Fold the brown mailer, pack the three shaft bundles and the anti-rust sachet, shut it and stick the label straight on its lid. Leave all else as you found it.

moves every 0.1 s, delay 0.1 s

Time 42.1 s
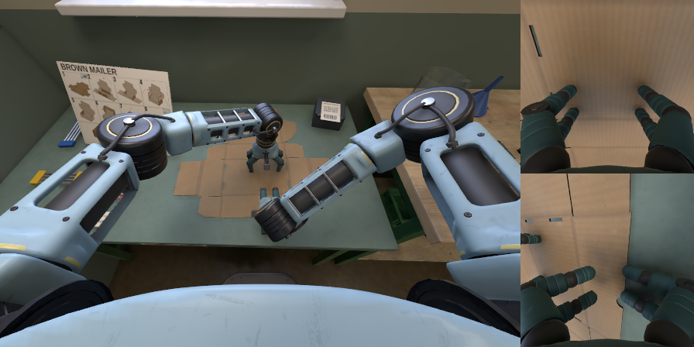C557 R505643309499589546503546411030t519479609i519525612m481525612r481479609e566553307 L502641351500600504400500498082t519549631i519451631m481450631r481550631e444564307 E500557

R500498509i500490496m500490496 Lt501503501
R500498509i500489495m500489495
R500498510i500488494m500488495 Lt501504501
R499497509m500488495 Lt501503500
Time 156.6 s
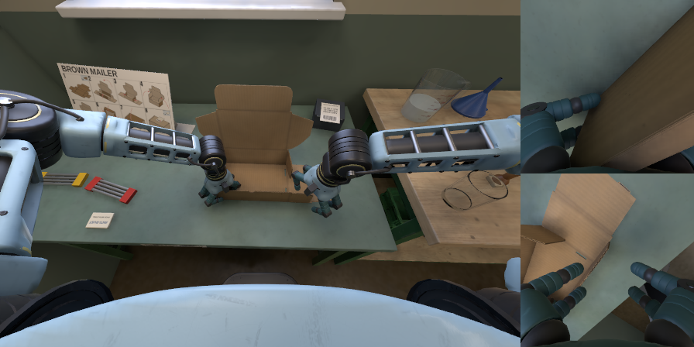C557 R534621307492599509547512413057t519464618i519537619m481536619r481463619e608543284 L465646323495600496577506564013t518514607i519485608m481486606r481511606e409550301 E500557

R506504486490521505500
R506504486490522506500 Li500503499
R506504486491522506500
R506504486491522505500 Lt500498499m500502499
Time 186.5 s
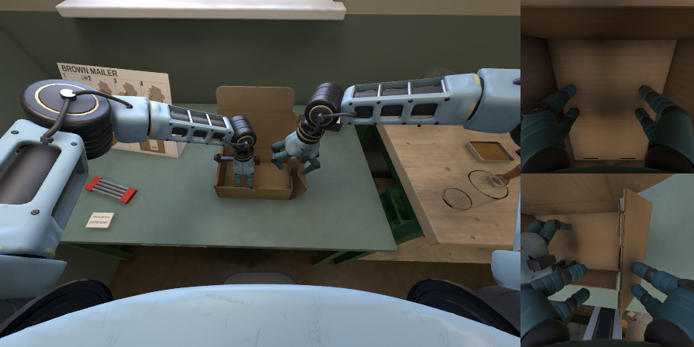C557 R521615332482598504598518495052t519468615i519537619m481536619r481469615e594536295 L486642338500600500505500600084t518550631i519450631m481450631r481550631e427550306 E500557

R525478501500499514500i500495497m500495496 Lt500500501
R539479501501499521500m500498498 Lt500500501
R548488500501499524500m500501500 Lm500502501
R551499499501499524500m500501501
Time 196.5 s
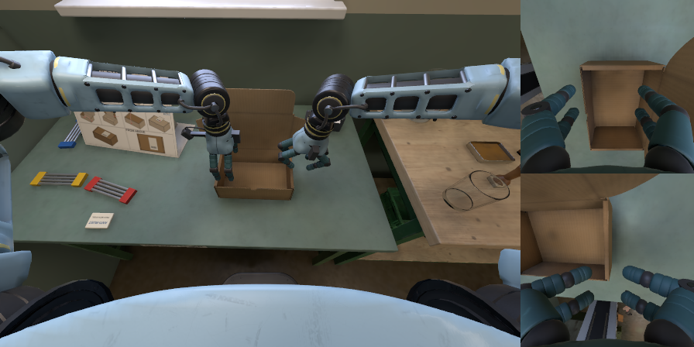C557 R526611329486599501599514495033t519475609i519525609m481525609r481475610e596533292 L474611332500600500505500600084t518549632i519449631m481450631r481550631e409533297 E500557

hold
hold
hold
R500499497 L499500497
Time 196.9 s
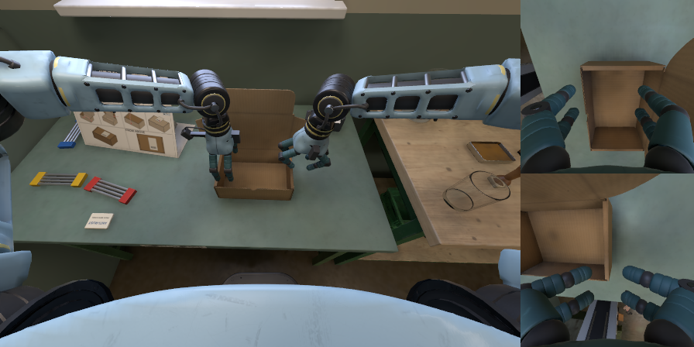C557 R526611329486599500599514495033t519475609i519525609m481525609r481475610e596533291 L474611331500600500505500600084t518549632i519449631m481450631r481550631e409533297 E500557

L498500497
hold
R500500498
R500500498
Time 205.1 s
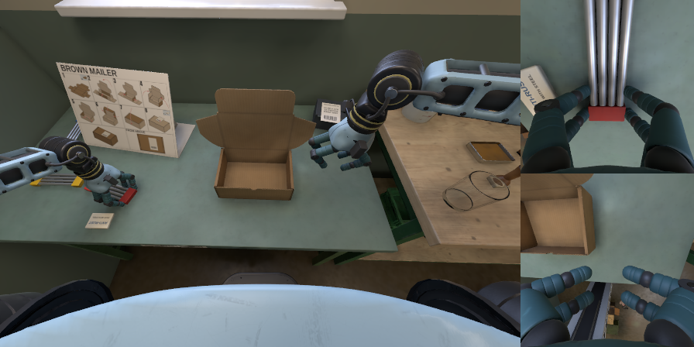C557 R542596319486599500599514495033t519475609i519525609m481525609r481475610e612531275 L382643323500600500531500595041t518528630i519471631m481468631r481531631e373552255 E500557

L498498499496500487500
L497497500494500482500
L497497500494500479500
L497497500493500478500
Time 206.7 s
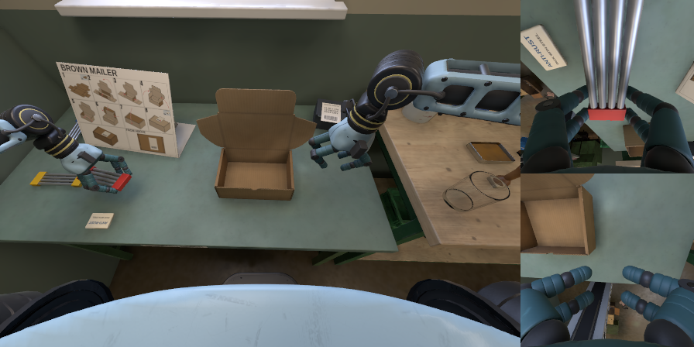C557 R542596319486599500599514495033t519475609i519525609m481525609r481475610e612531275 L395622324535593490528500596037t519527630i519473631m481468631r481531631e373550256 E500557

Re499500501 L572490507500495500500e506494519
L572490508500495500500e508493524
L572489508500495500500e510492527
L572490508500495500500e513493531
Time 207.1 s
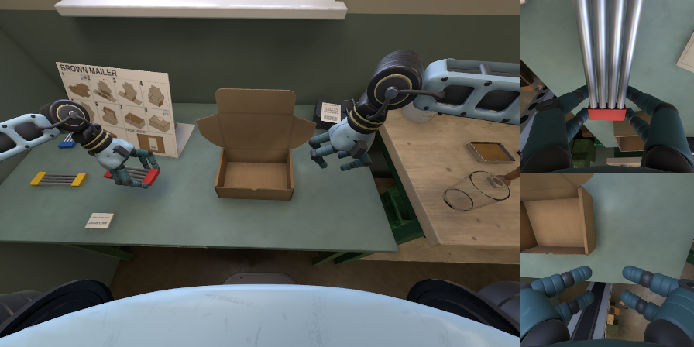C557 R542596319486599500599514495033t519475609i519525609m481525609r481475610e612531275 L417620327535593491523500597037t519527630i519473631m481468631r481531631e375548262 E500557

L572489508501495500500e516492534
L572490509501496500500e519491536
L572489509501496500500e524490540
L572490508501495500500e528490541
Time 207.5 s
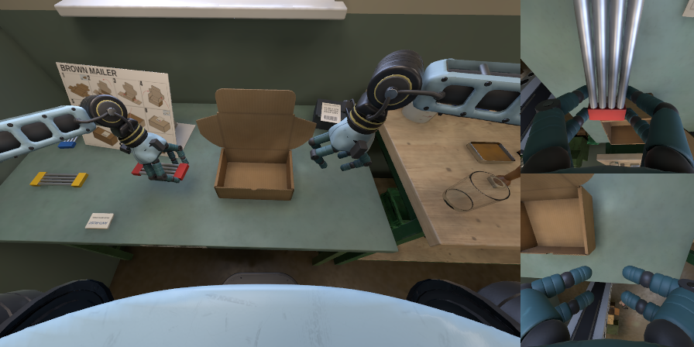C557 R542596319486599500599514495033t519475609i519525609m481525609r481475610e612531275 L440617330536593493518500598037t519527630i519473631m481468631r481531631e381546273 E500557

L572491508501495501500
L572492507501495501500
L572493507501495500500
L572494506500495500500
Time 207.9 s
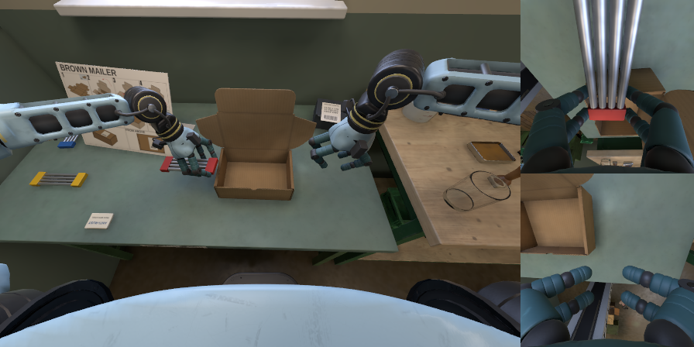C557 R542596319486599500599514495033t519475609i519525609m481525609r481475610e612531275 L463615333535593495513500599037t519527630i519473631m481468631r481531631e391543286 E500557

L572494506501496500500
L573494506501496500500e554494536
L573494506501496500500e556495532
L573494506501495500500e559495528
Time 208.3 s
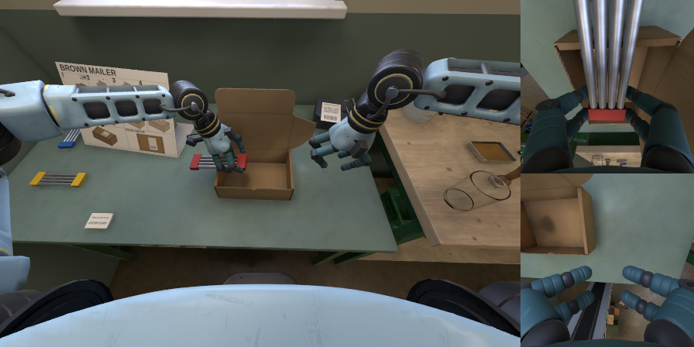C557 R542596319486599500599514495033t519475609i519525609m481525609r481475610e612531275 L486614335536593497508501600037t519527630i519473631m481468631r481531631e407542298 E500557

L568494505501495500500e557499523
L549495503e543498515
L528496501
hold
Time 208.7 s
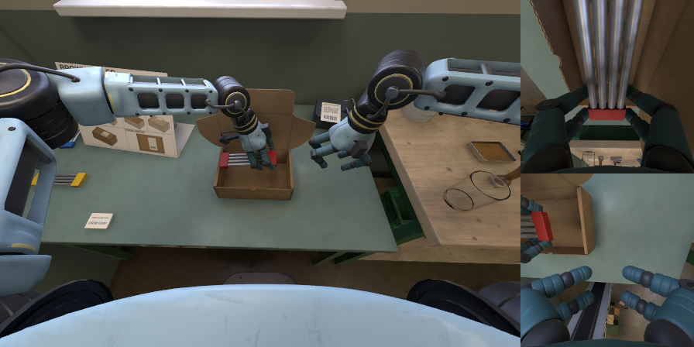C557 R542596319486599500599514495033t519475609i519525609m481525609r481475610e611531275 L505613337536593498503501600037t519527630i519473631m481468631r481531631e421541303 E500557

hold
hold
hold
L499498499
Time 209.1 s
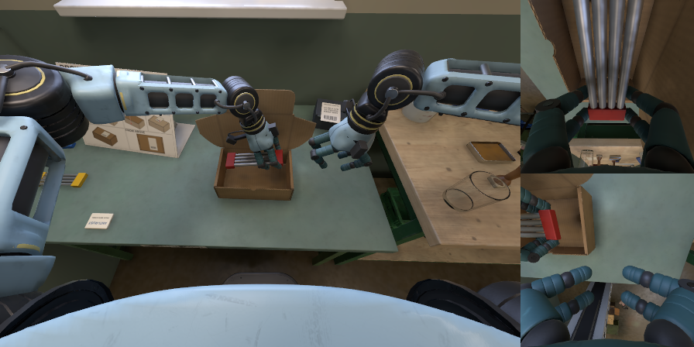C557 R542596319486599500599514495033t519475609i519525609m481525609r481475610e612531275 L507613337537593499503500600037t519527630i519473631m481468631r481531631e422541303 E500557

hold
L497498499
hold
L497498499500500502500
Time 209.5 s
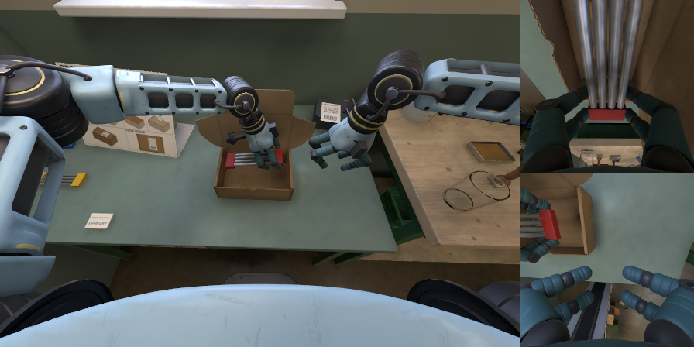C557 R542596319486599500599514495033t519475609i519525609m481525609r481475610e611531275 L507613337537593499503500600037t519527630i519473631m481468631r481531631e421541303 E500557

hold
hold
hold
L499515498t500476492r500459481
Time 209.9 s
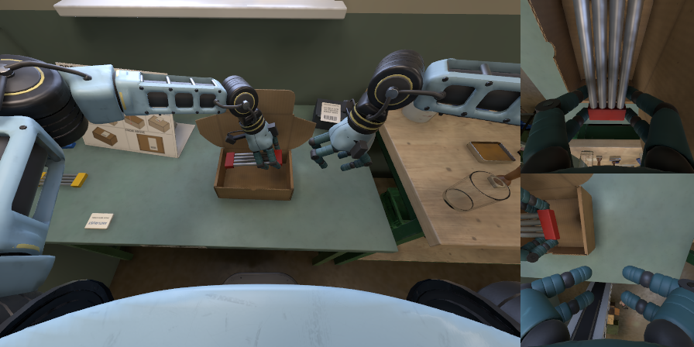C557 R542596319486599500599514495033t519475609i519525609m481525609r481475610e611531275 L507613337536593499503500600037t519527630i519473631m481468631r481531631e422541303 E500557

L499532498
L499546498
L499549498
L499546498
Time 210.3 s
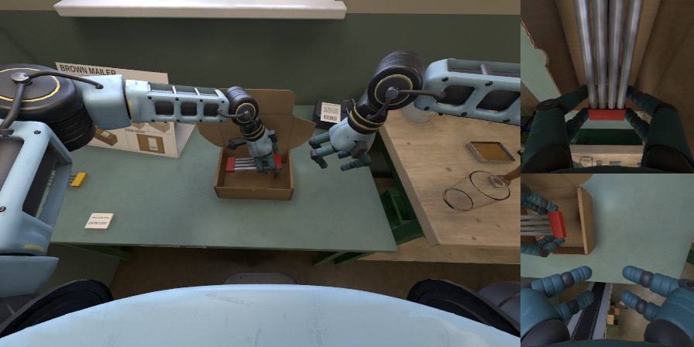C557 R542596319486599500599514495033t519475609i519525609m481525609r481475610e611531275 L507623337536593499503500600038t519527630i519473631m481468631r481531631e424547304 E500557

L499541498
L499533498
L499525498
L499515498
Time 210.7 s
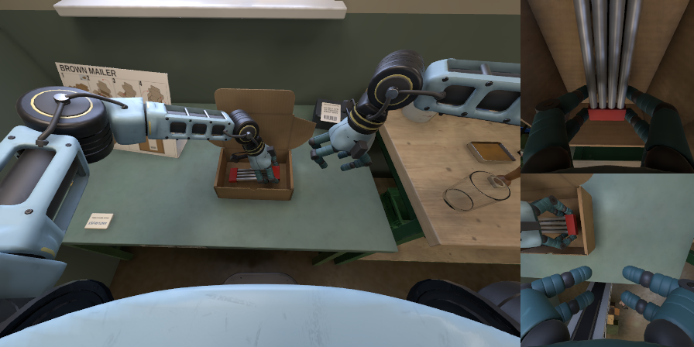C557 R542596319486599500599514495033t519475609i519525609m481525609r481475610e611531275 L507637337536593498503500600038t519527630i519473631m481468631r481531631e426554305 E500557

hold
hold
hold
hold
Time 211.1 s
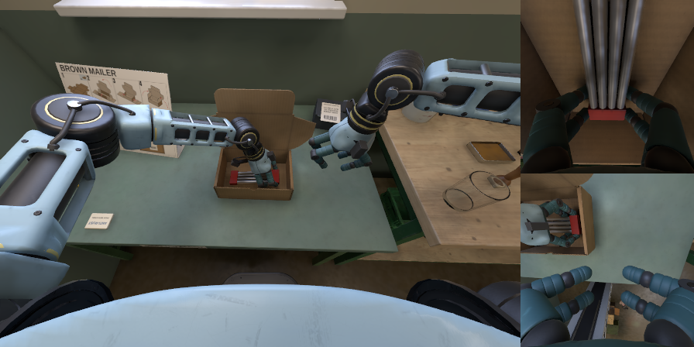C557 R542596319486599500599514495033t519475609i519525609m481525609r481475610e611531275 L507640337535594499503500600037t519527630i519474631m481468631r481531631e426555305 E500557

L499500499500501503500t500483495i500529488m500533488r500468488
L500500499500501506500t500494499i500510498m500512498r500488498
L501501499501500509500t500501500i500499500m500499500r500501500
L501500499501500511500t500503500i500497500m500497500r500503500
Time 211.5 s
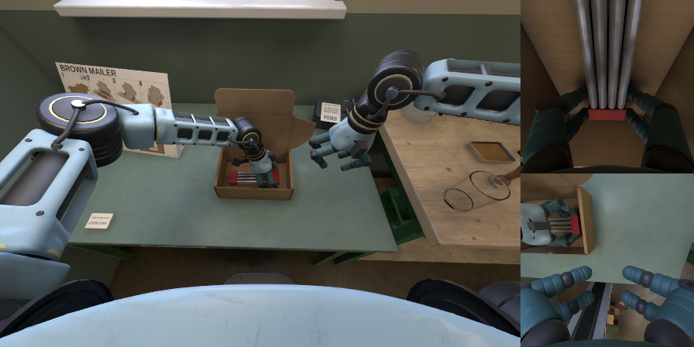C557 R542596319486599500599514495033t519475609i519525609m481525609r481475610e611531275 L507640337530595498504500600040t519528630i519472631m481467631r481533631e429554305 E500557

L501500499501500512500t500504500i500496500m500495500r500504500
L501500499501500512500t500513500i500485500m500488500r500512500
L501500499501500512500t500514500i500485499m500491500r500510500
L501499499501500511500t500509500i500490500m500496500r500505500
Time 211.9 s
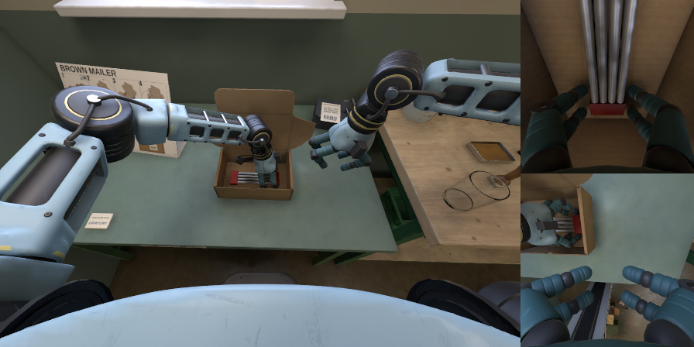C557 R542596319486599500599514495033t519475609i519525609m481525609r481475610e611531275 L507641337518598499504500600064t519540631i519460631m481458631r481542631e436552306 E500557

L501490499500500508500t500502500i500497500
L500479499500500505500i500501500r500499500
L500462499500500503500
L499450498500500503500i500501500r500499500
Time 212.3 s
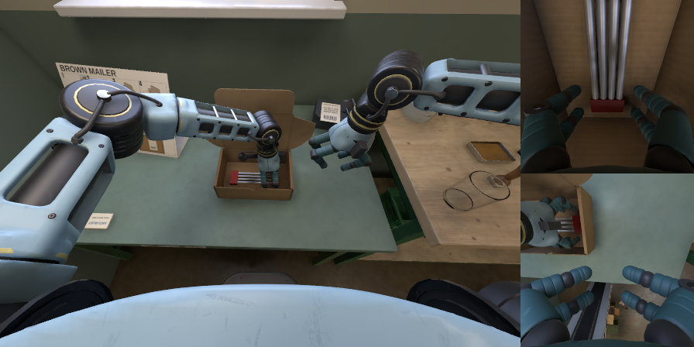C557 R542596319486599500599514495033t519475609i519525609m481525609r481475610e611531275 L507635337510599500504500600069t519543631i519457631m481457631r481543631e439549306 E500557

L500441499500500503500
L500441499500500503500
L499456499
hold
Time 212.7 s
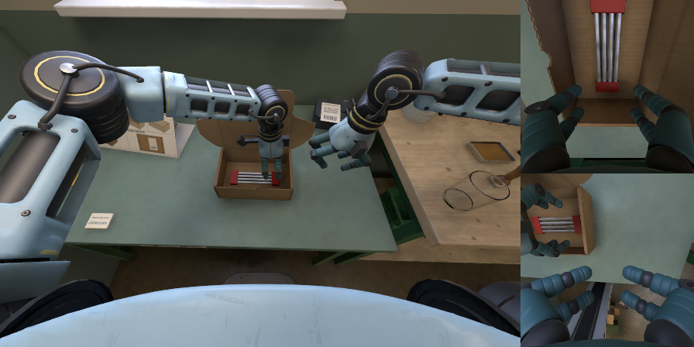C557 R542596319486599500599514495033t519475609i519525609m481525609r481475610e611531275 L507617337507600500503500600069t519543631i519458631m481458631r481543631e437539306 E500557

hold
L499497499
hold
hold
R499480499 L480494495500493500500t500503500i500496500m500496500r500503500e484489497
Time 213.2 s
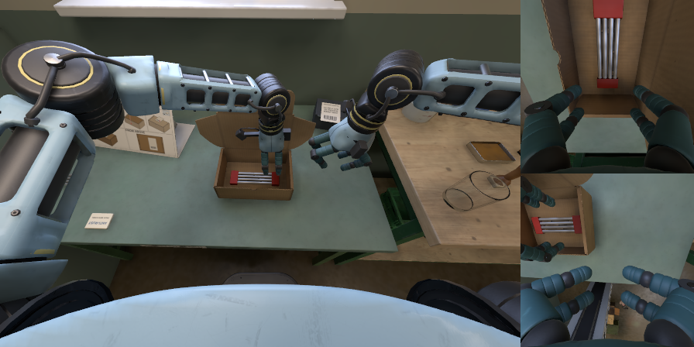C557 R542596319486599500599514495033t519475609i519525609m481525609r481475610e611531275 L507615337507600500503500600069t519543631i519458631m481458631r481543631e437538305 E500557

R499460499 L460490491500487501500
R498444499 L443486487500481501500m500497500r500503500
R497442498 L437484484500479501500
R498457498e495486498 L436484484500478501500
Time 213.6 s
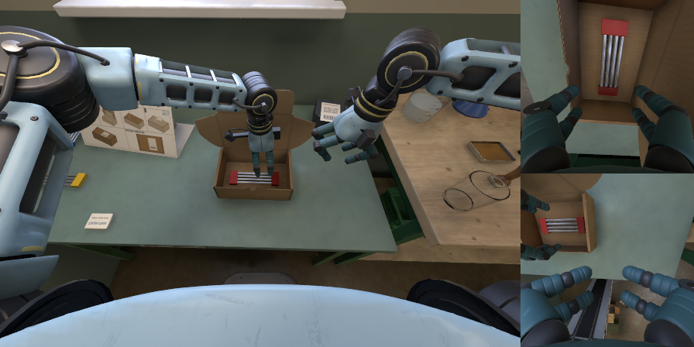C557 R542584319486599501599514495033t519475609i519525609m481525609r481475610e611527273 L495612335506600501490499599075t519545631i519455631m481454631r481545631e424532302 E500557

Re496490499 L436484485499478501500
R500491499 L437485485498478501500
L437485485498478501500
L437485484499478501500
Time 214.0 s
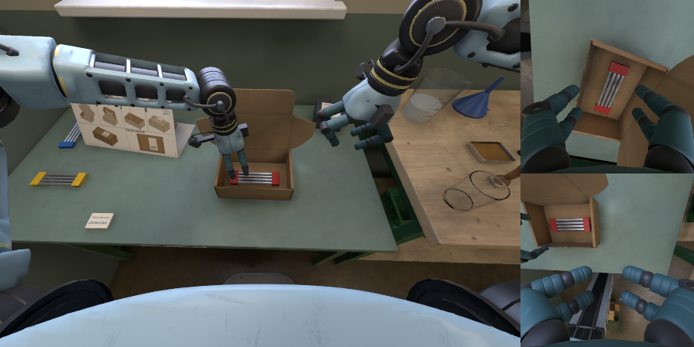C557 R542576319486599500599514495033t519475609i519525609m481525609r481475610e611525273 L475607330506600503466499594075t519545631i519454631m481454631r481546631e406527294 E500557

L436484484499478501500
L436484484499478502500
L437484485498478502500
L437485485498478502500e458516456
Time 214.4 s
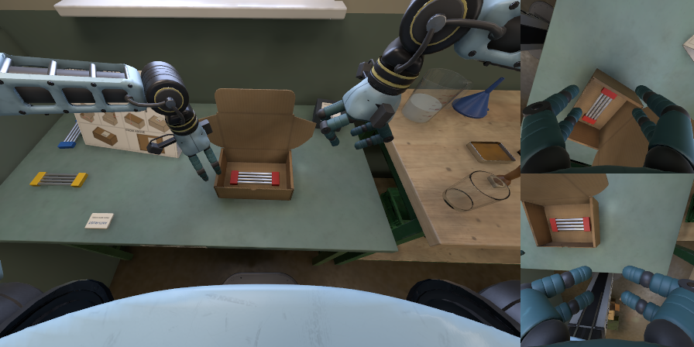C557 R542576319486599500599514495033t519475609i519525609m481525609r481475610e611525273 L455602326505600504444500583075t519545631i519454631m481454631r481546631e390527280 E500557

L437485485498479502500
L436485485499478501500e464529452
L439486485499479502500
L456490489499484501500
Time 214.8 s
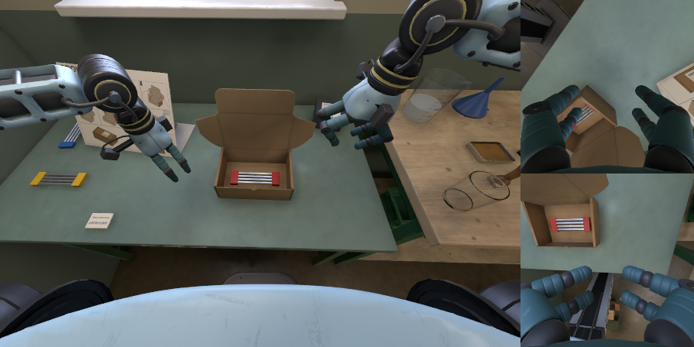C557 R542576319486599500599514495033t519475609i519525609m481525609r481475610e611525273 L435597322504600504426500567075t519545631i519454631m481454631r481546631e377536264 E500557

L475494493
L491498497
hold
hold
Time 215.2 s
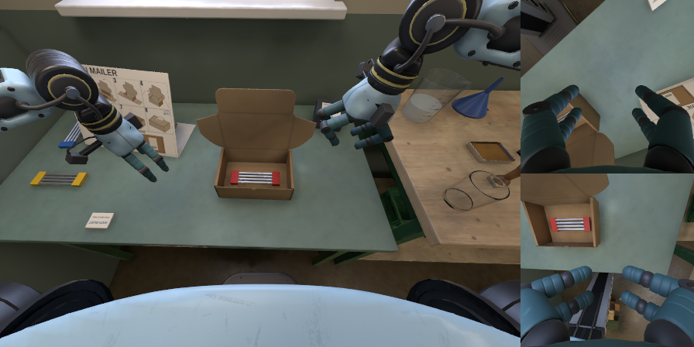C557 R542576319486599500599514495033t519475609i519525609m481525609r481475610e611525273 L427596320503600503419501559075t519545631i519454631m481454631r481546631e375538260 E500557

hold
hold
hold
R500499499 L501499499
hold
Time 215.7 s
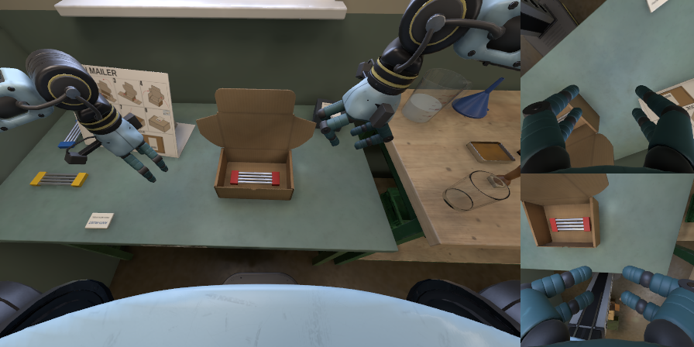C557 R542576319486599500599514495033t519475609i519525609m481525609r481475610e611525273 L427596320503600503419500559075t519545631i519454631m481454631r481546631e375538260 E500557

hold
hold
hold
B502505498
B505514494
